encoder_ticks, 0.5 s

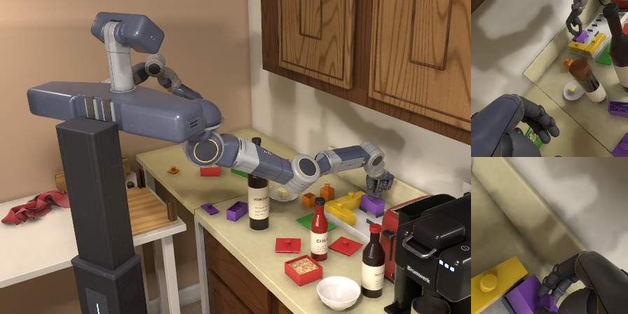R joints 43 67 -51 23 66 -49 -26, 669 -499 71, 2 7 -100, 100 -10 1, 10, tips 16 35 124, 24 60 125, 6 59 125, -10 43 56, -22 42 51. L joints 46 88 -65 106 87 -79 12, 461 95 325, -1 1 -100, -68 74 1, 22, tips 15 -28 125, 24 -66 125, 7 -65 126, -10 -40 66, -22 -39 60. Torso joints 723. Base. Camera -1030 -1031 971, 77 50 -39, 52 -85 -5
2533,2813,1468,2313,2799,1490,1752,10,16,35,124,24,60,125,6,59,125,-10,43,56,-22,42,51,2568,3052,1308,3251,3039,1152,2188,22,15,-28,125,24,-66,125,7,-65,126,-10,-40,66,-22,-39,60,723,0,0,2048

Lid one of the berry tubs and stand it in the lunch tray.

2525,2806,1445,2326,2765,1503,1786,0,16,45,120,23,56,124,6,55,123,-10,43,55,-21,42,51,2569,3052,1308,3252,3040,1152,2188,22,14,-28,125,24,-65,125,7,-65,126,-10,-41,65,-21,-39,60,723,0,0,2048
